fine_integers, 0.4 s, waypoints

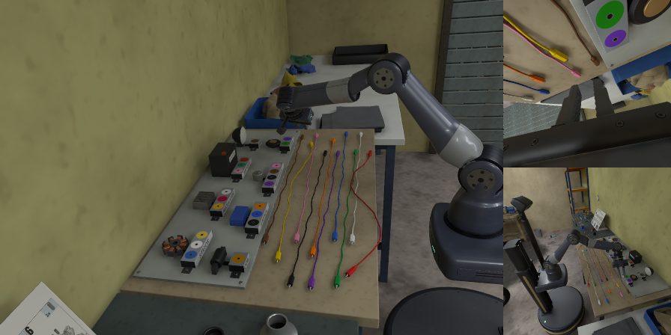R 602 -337 88, -7 -70 -71, 98 -18 8, 21. Base. Camera 372 1089 684, 26 -85 -46, -96 -24 -11
60183,-33748,8801,19445,15635,-7223,2069,0,0,0

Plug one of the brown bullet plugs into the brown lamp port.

61575,-36998,4235,17013,17031,-7871,2069,-6,21,2
